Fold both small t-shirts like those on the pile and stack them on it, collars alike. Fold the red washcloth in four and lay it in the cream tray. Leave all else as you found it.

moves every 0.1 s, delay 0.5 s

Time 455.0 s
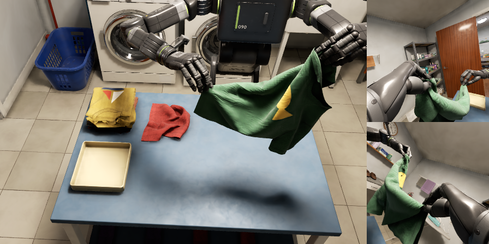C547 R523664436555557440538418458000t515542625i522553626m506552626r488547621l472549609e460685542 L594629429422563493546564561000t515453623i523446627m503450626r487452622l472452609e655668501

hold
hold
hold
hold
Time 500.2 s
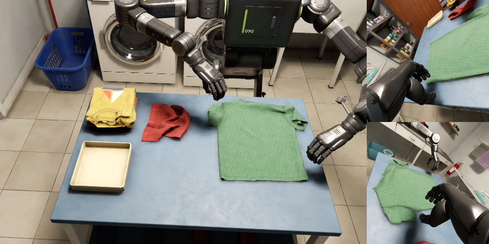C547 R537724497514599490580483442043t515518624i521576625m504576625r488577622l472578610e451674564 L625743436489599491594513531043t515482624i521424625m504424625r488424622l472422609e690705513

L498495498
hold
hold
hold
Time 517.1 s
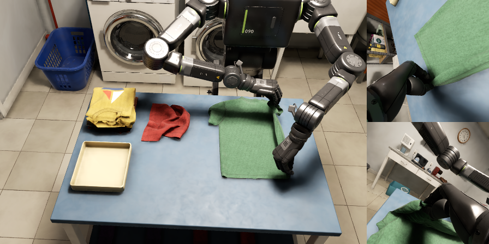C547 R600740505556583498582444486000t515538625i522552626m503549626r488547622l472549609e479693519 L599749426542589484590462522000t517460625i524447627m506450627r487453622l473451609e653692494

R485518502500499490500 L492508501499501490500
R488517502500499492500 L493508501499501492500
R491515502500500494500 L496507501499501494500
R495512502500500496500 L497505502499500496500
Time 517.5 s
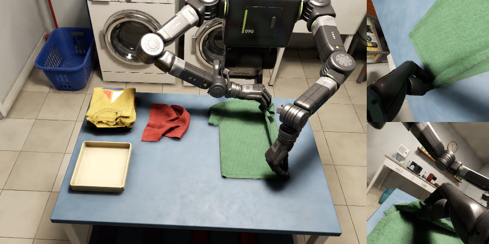C547 R592745505569572497571431486000t516538625i522552626m503549626r488547622l472549609e475691522 L596751427554582482584450522000t517460626i524447626m506450627r487453622l473451609e643691494

R497508501500500497500 L498503502500500497500
R499504501
hold
hold
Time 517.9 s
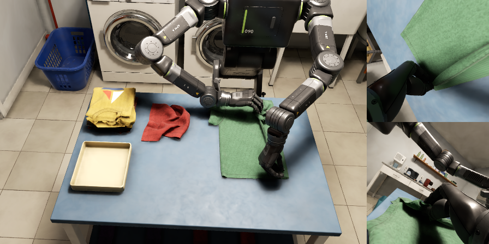C547 R587752506577564497563423487000t516538625i522552626m503549626r488547622l472549609e474695524 L593754426563575480578441522000t517461626i524447626m506450627r487453622l473451609e634691494

L502499501499500500500
hold
hold
hold
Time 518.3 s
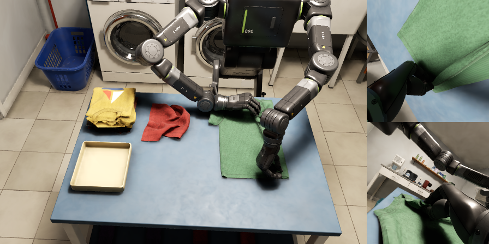C547 R586754506579561497561422487000t516538625i522552626m503549626r488547622l472549609e475697524 L592755427565573480576439522000t517461626i524447626m506450627r487453622l473451609e632692495

hold
hold
R502499500
L502499501
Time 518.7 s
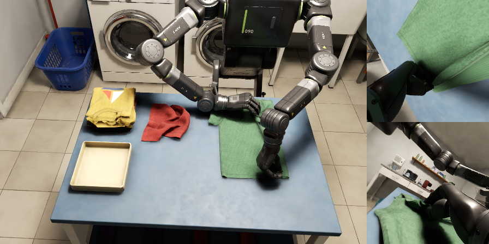C547 R586754506579562497561422487000t516538625i522552626m503549626r488547622l472549609e475697524 L593755427565573480576439522000t517461626i524447626m506450627r487453622l473451609e632692495

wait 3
R501496501499500502500t506546472m502485491l500501500 L499497501500500504500
R501493501500500505500t504535482i497481491m502493494r500505500l499505500 L498494501501500507500t500483493i497509497m499504497r500495500l499496501
R500491501500500507500t501510495i499500498m500508499r500510500l499512501 L498494501501500510500t499500497i498497499m498492498r499485501l498488501
R499493502500500507500t499491499i499513499m500517500r499521502l500519501 L497495501500500510500t498511499i498487500m499484500r500483500l499480501
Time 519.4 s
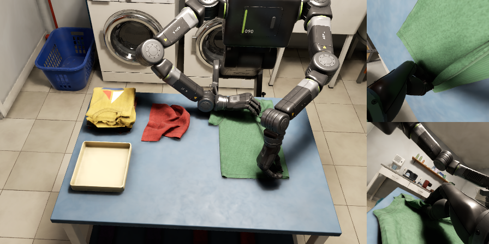C547 R586754506579562497561422487000t516538625i522552626m503549626r488547622l472549609e475697524 L593755427565573480576439522000t517461626i524447626m506450627r487453622l473451609e632692495

R497495501500500507500t499486500i499517500m500515499r500515500l501513500 L496497501500500511500t499514499i499486498m499485499r501489499l500488500e513500499
R496496501500500507500t500483501i499514499m500512499l501506499 L495497501501500511500t499513500i498488498m500490499r501492499l501494499
R495496501500500507500t500493501i499505500m500504499r501503499l501503499 L495497501501500511500t500505500i499496499m500497499l501497499
R493498501500500507500i500499500m499500500 L494498502501499510500
R492497501500500507500m500498500 L494497502501499510500i500501501
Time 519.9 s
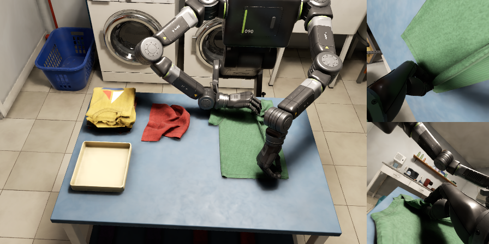C547 R586752506575567497566426487000t515540623i522555626m504555626r487554622l471557610e474693524 L592754427558579480581446522001t516461624i522445627m504445626r487443622l471443610e637692494

R490497501500500507500t500501500i500498500l500501500 L494498502501500510500
R489498501501500507500 L493498502501500511500
R489498501501500507500 L493498502501500510500
R493498501 L496498501500499507500
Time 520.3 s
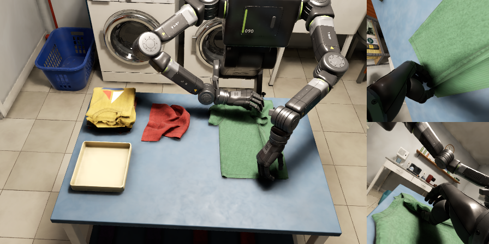C547 R583752506568573497572432487028t515525624i521569625m504568625r488567622l472568609e472688525 L589754427546587481588458521026t515474624i521432625m504433625r488433621l472432610e642693494

R497499502 L499499501500500503500
hold
hold
hold
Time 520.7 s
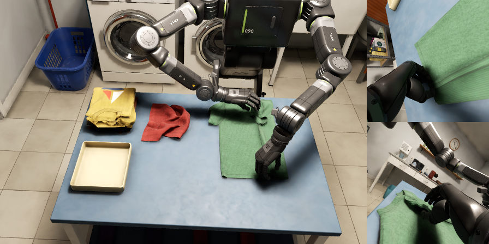C547 R578751506560580498579440486025t515526624i521567626m504567625r488568622l472569609e470682525 L585753427532593483593471521026t515474624i521433626m504433625r488432621l472431610e645695495

hold
hold
R498496501500500503500t500495500i500506500m500506500r500505500l500506500 L501495502500500502500t500506500i500494500m500494500r500494500l500494500
R495492501500501505500t500491500i500509500m500510500r500509500l500510500 L501490503501500504500t500509500i500491500m500491500r500491500l500490500
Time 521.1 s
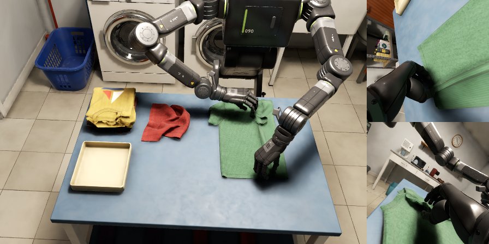C547 R577751506559581498580441486025t515526624i521567626m504567625r488568622l472569609e470681526 L584753427530594483594474521026t515474624i521433626m504433625r488432621l472431610e645696495

R490487500501501508500m500508500l500508500 L501484503501500506500
R486484499501501510500 L501480505502500508500
R479479497501502513500 L502475508503501511500
R475477496502502514500e501447509 L504473511503501512500
R474478493501502513500e497457514 L507475513503501511500e526498503
R476482490501502510500e494474517 L509480514503500508500
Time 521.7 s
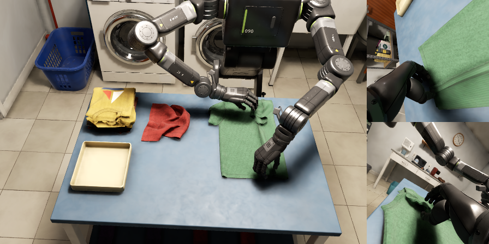C547 R575750506556583497582445485038t515520624i521574626m504574625r488574622l472577610e469677526 L584751428527595484595477521039t515480624i521426626m504426625r488425621l472423610e647695495

R476484486500502508500e490486519 L512482515503500507500
R473485482501502507500e490491519 L515484518503501506500
R472485478500502507500e492491517 L519483521502501507500
R473485475500502507500e495490513 L521484523502501506500
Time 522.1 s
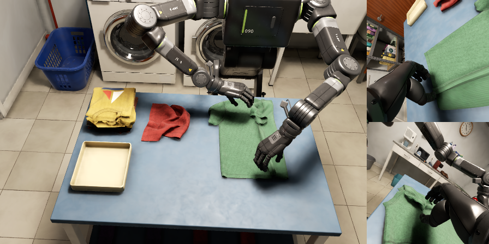C547 R566742504541591498589459482043t515518624i521576626m504576625r488577622l472578609e468659530 L584742431513598487597489520043t515483624i521424626m504424625r488423621l472421610e656695496

R475486473499502507500e498491508 L523485525502501506500
R476487470499502507500e500495503 L522487527502501505500
R479489468499502506500e501500498 L520489529503501505500
R483492465499502506500e503504492 L517491531503501505500
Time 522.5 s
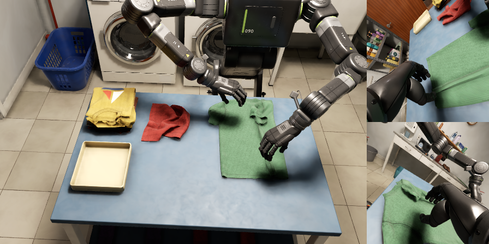C547 R556736498532595497593468480043t515518624i521576626m504576625r488577622l472578609e464654538 L588736437504599490598498518043t515483624i521424626m504424625r488423621l472421610e667695498

R488494463499503506500e507505486 L513494533503501505500
R494498461498503507500e511504481 L508497535502502505500
R499499460498502507500e514506477 L504499536502502504500
R502502460498502507500e516510474 L502499536502502504500
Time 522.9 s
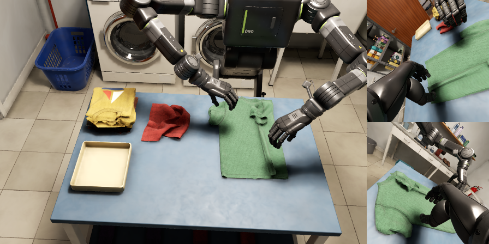C547 R545731487523597495594476477043t515518624i521576626m504576625r488577622l472578609e464652540 L596730447496600492598505518043t515483624i521424626m504424625r488423621l472421610e680696504

R502503460498502506500e516512475 L500499535502502503500
R502505461497502505500 L499499535502503503500
R503507460497502505500 L497499535502503503500
R504509461497502505500 L496499535
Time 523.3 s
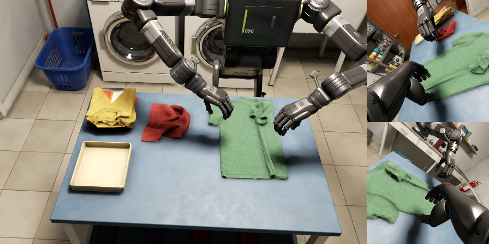C547 R540730470514599493595485474043t515518624i521576626m504576625r488577622l472578609e467654533 L600729461489599496598512515043t515483624i521424626m504424625r488423621l472421610e690699511

R505509463497502505500 L495499533501502502500
R505508468497501504500 L495499528501502501500
R505507475497501503500 L494499523501502501500
R504506481 L495500518
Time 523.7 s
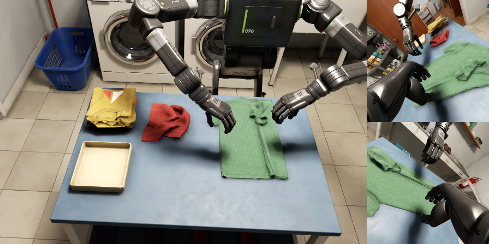C547 R541732456507599491596491472043t515518624i521576626m504576625r488577622l472578609e475658523 L600729473485599498598515513043t515483624i521424626m504424625r488423621l472421610e696700516

R503504488 L496500512501501500500
R501501494499500501500 L498499506
R500499499
hold
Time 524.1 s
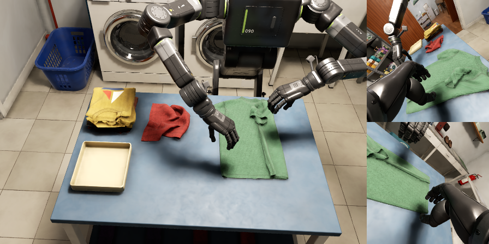C547 R542736442501599488596496471043t515518624i521576626m504576625r488577622l472578609e484661514 L598728485483599500598517511043t515483624i521424626m504424625r488423621l472421610e698701519

hold
R500499501
L500499501
hold
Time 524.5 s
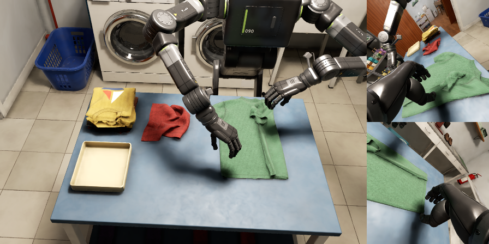C547 R543737437499599487595497470043t515518624i521576626m504576625r488577622l472578609e486662512 L597729489483599501598517510043t515483624i521424626m504424625r488423621l472421610e698701519

R499499501
hold
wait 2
L497500502500501498500
L493501504500501496500
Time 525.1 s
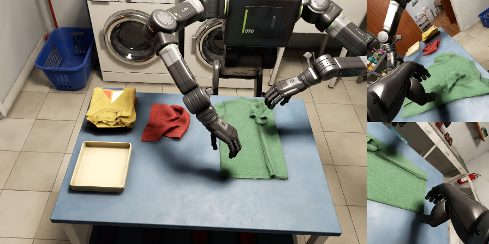C547 R543737437499599486595497470043t515518624i521576626m504576625r488577622l472578609e486662512 L597729489483599501598517510043t515483624i521424626m504424625r488423621l472421610e698701519

L488502506500501494500
L485503508500501491500
L480506511500502488500
L477508512500503486500
L477512512500503485500
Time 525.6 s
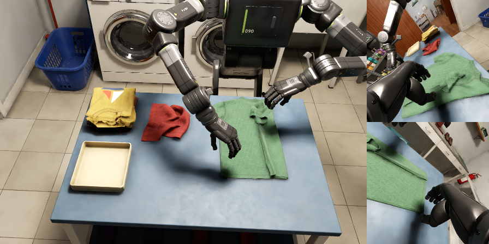C547 R543737437499599486595497470043t515518624i521576626m504576625r488577622l472578609e486662512 L596729489485599501599515509043t515483624i521424626m504424625r488423621l472421610e697701518

L478513512500502484500
L481516512500502484500
L483517511499502484500
L488521510499502485500
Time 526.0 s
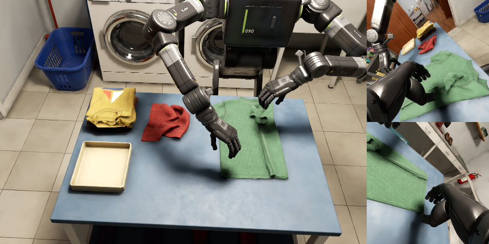C547 R543737437499599486595497470043t515518624i521576626m504576625r488577622l472578609e486662512 L590731492497600502600503507043t515483624i521424626m504424625r488423621l472421610e687700509

L491523510500501485500
L495525508501501486500e473500492
L498525506500500488500e477501494
L501523505500500491500
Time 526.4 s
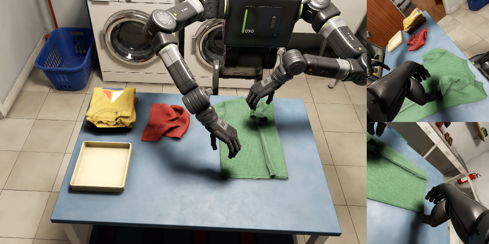C547 R543737437499599486595497470043t515518624i521576626m504576625r488577622l472578609e486662512 L583737496519598502598481504043t515483624i521424626m504424625r488423621l472421610e672698501

L502519504500500493500
L503514502500500495500
L502509502500500497500
L502505502
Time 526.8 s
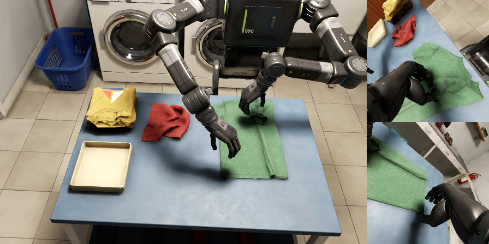C547 R543737437499599486595497470043t515518624i521576626m504576625r488577622l472578609e486662512 L580747499540592501592460502043t515483624i521424626m504424625r488423621l472421610e661698498

hold
hold
hold
hold
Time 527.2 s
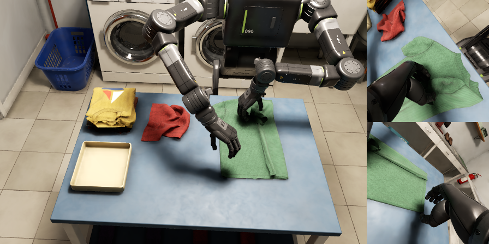C547 R543737437499599486595497470043t515518624i521576626m504576625r488577622l472578609e486662512 L581753500546589501589454502043t515483624i521424626m504424625r488423621l472421610e658700497

hold
hold
hold
hold
hold
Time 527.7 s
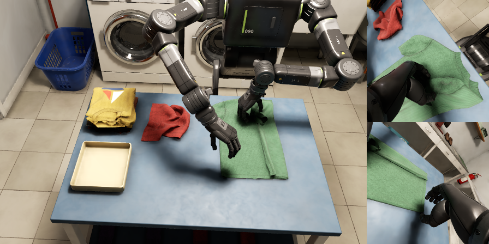C547 R543737437499599486595497470043t515518624i521576626m504576625r488577622l472578609e486662512 L581754500547588501588453502043t515483624i521424626m504424625r488423621l472421610e658701497

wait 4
Lt500495500i500506500m500505500r500505500l500504500
hold
Li500506500m500505500r500505500l500504500
Lt500497500i500506500m500505500r500504500l500504500
Lt500497500i500506500m500505500r500504500l500504500
Lt500497500i500506500m500505500r500504500l500505500
Lt500497500i500506500m500505500r500504500l500505500
Lt500496500i500506500m500505500r500504500l500506500
Li500506500m500505500r500504500l500506500
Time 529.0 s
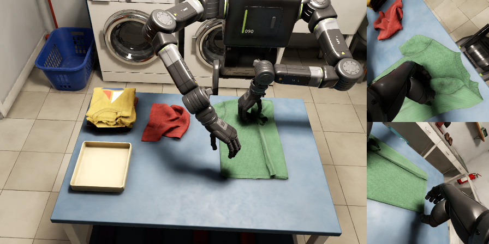C547 R543737437499599486595497470043t515518624i521576626m504576625r488577622l472578609e486662512 L581754500547588501588453502032t515478624i521432626m504430625r488430621l472426610e658701497

Lt500496500i500506500m500505500r500504500l501506500
Lt500496500i500506499m500505500r500504500l501506500
Lt499496500i500507499m500505500r500504500l500506500
Lt499496500i500506500m500505500r500504500l500506500
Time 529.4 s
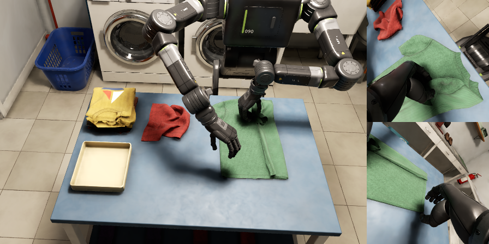C547 R543737437499599486595497470043t515518624i521576626m504576625r488577622l472578609e486662512 L581754500547588501588453502021t515474624i521439626m504437625r488435621l472433610e658701497

Lt500496500m500505500r500504500l500506500
Lt500495500i500505499m500505500r500504500l500506500
Lt500495500m500505500r500505500l500506499
Lt500494500m500506500r500505500l500505499
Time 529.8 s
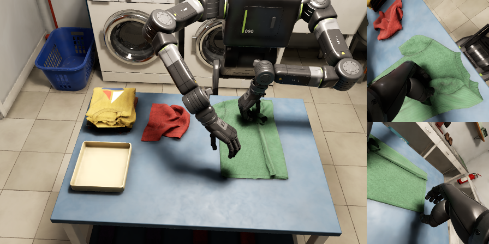C547 R543737437499599486595497470043t515518624i521576626m504576625r488577622l472578609e486662512 L581754500547588501588453502009t515469624i521447625m504443625r488440621l472440610e658701497

Lt500493499r500505500
Lt500496499i500502499m500502499r500506500
Lt502479493i499510496m501506496
Lt505463483i497519491m501511494
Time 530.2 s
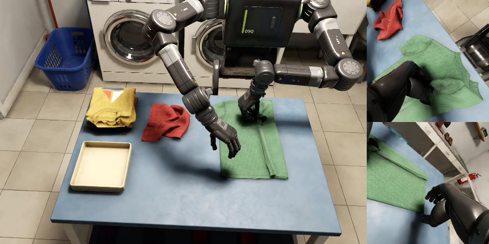C547 R543737437499599486595497470043t515518624i521576626m504576625r488577622l472578609e486662512 L581754500547588501588453502001t515466625i521451625m504449626r488445622l472448609e658701497

Lt507452471i496526486m502515492
L502499500t507452471m502514492
hold
hold
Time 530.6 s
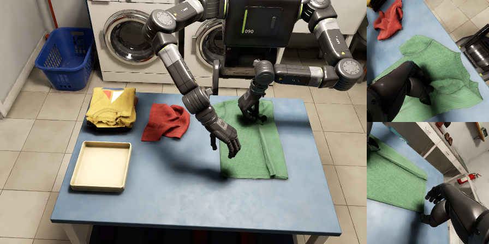C547 R543737437499599486595497470043t515518624i521576626m504576625r488577622l472578609e486662512 L581754500547588501588453502000t515466625i521452625m504451626r488452622l472451609e658701497

L502499501m502512492
hold
L502499501
L502498501
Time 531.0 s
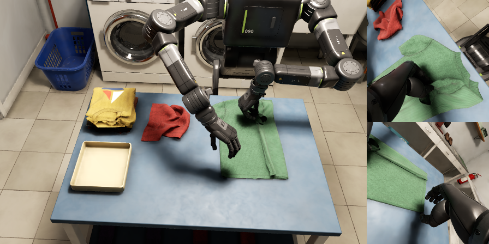C547 R543737437499599486595497470043t515518624i521576626m504576625r488577622l472578609e486662512 L582754500547588501588453502000t516463625i522451625m504454625r488453622l472451609e658701498

hold
L502498501
L502498501
hold
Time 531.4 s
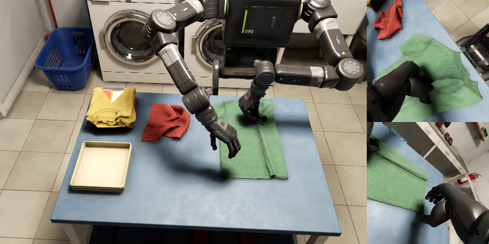C547 R543737437499599486595497470043t515518624i521576626m504576625r488577622l472578609e486662512 L582754500547588501588453502000t516463625i522450625m503454625r488453622l472451609e658700498

hold
L501498501
hold
hold
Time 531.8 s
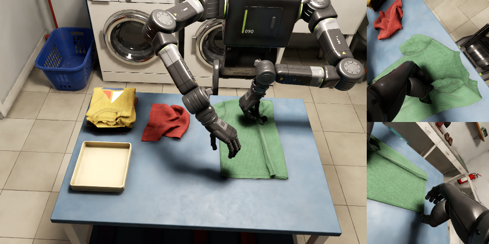C547 R543737437499599486595497470043t515518624i521576626m504576625r488577622l472578609e486662512 L582754500547588501588453502000t516463625i522450625m503454625r488453622l472451609e659700498

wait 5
L500498501
L498497502
L496494503
L494493504
L493492504
L494493503
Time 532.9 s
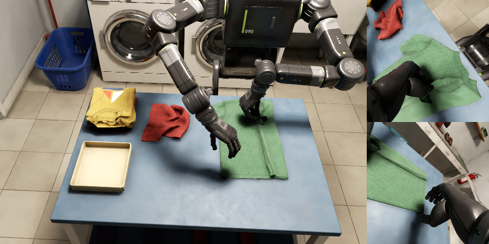C547 R543737437499599486595497470043t515518624i521576626m504576625r488577622l472578609e486662512 L582753500547588501588453502000t516462625i522450626m503454625r488453622l472451609e659700498

L495494503
L497495502
L498497502
hold
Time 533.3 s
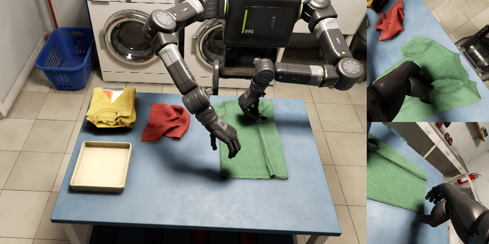C547 R543737437499599486595497470043t515518624i521576626m504576625r488577622l472578609e486662512 L580752501547588501588453502000t516462625i522450626m503454625r488453622l472451609e657699497

hold
Lt506453471
hold
hold
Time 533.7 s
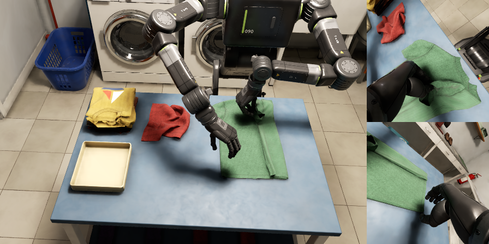C547 R543737437499599486595497470043t515518624i521576626m504576625r488577622l472578609e486662512 L578750502547588501588453502000t516462625i522450626m503454625r488453622l472451609e655699496

hold
L500500501
L498501502500500499500
L495503503
L493504503
L491506504500500499500
L490506504
L491506504500500498500
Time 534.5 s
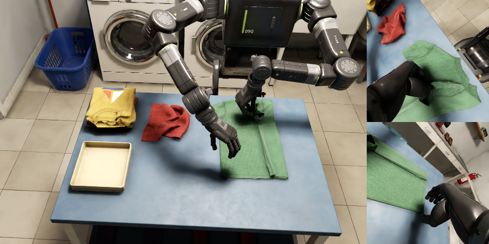C547 R543737437499599486595497470043t515518624i521576626m504576625r488577622l472578609e486662512 L578750502547588501588453502000t516462625i522450626m503454625r488453622l472451609e654699496

L492505504
L494504504
L496502503
hold
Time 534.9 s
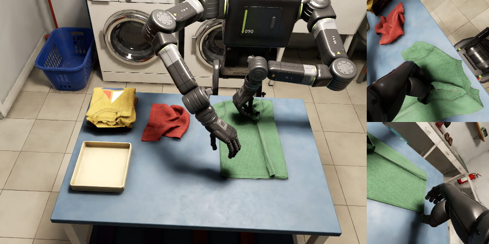C547 R543737437499599486595497470043t515518624i521576626m504576625r488577622l472578609e486662512 L574752503549587502587451502000t516462625i522450626m503454625r488453622l472451609e650700496

hold
hold
hold
hold
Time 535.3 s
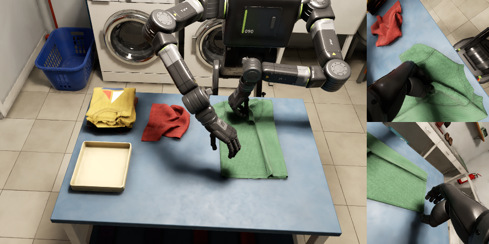C547 R542737437499599486595497470043t515518624i521576626m504576625r488577622l472578609e486662512 L572754504550587502587450502000t516462625i522450626m503454625r488453622l472451609e646701496

L500497501500500501500
L500494501499500503500t505460478i497522489m502507495r499497500l500497501
L499493501499500504500t501483492i499505496m501494498r499489501l499489501
L499495501500500504500t499507499i499487500m500486500r500484501l499482501
L498496501500500504500t499514500i499484499m498482500r500483500l500484500
L497497501500500505500t499518501i499484499m499482501
L496497501500500505500t500510501i500492500m500491501l501495499
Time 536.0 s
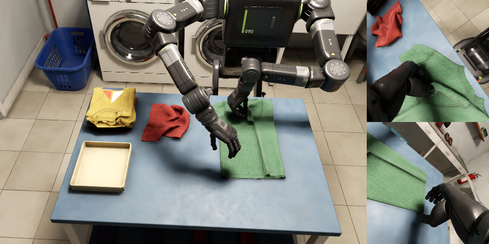C547 R543737437499599486595497470043t515518624i521576626m504576625r488577622l472578609e486662512 L571754504549587502587451502000t516462625i522450626m503454625r488453622l472451609e646701496

L495497501500500505500t500503500i500498500m500498500
L495497501500500504500t500499500i500501500
L494498501500500504500m500501500
L493498501500500504500i500501500
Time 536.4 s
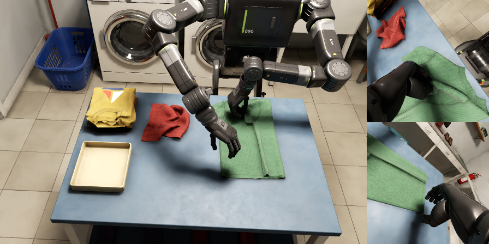C547 R543737437499599486595497470043t515518624i521576626m504576625r488577622l472578609e486662512 L570752504543590501590457503023t515472624i521433625m504434625r487434622l471432610e648701497

L493498501499500505500
L496499501
hold
hold
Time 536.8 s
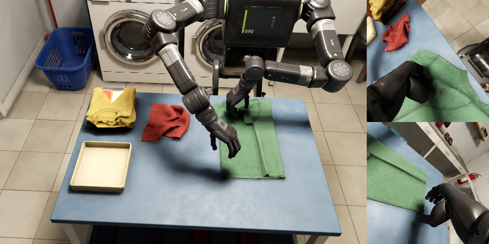C547 R543737437499599486595497470043t515518624i521576626m504576625r488577622l472578609e486662512 L568752504539592501592461502028t515475624i521431625m504432625r487432622l472430609e649702497

hold
R502500500 L499496501500500501500t500506500i500494500m500494500r500493500l500494500
R503501498 L498492501500500503500t500508500i500492500m500492500r500491500l500492500
R505503496 L495487501500500505500
